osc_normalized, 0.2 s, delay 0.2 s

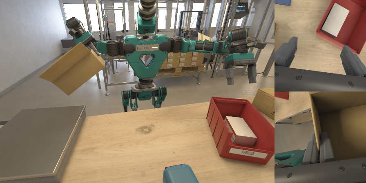R 197 -323 282, 41 52 -75, 7 -84 -54, 8. L 527 332 194, 49 -4 -87, -9 -100 -1, 92. Camera 990 -219 443, -87 14 -47, 17 99 -2

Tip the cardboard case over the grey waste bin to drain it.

[0.019, -0.060, -0.152, 0.202, 0.014, -0.032, 1.00, 0.000, 0.000, 0.000, 0.000, 0.000, 0.000, -0.97]
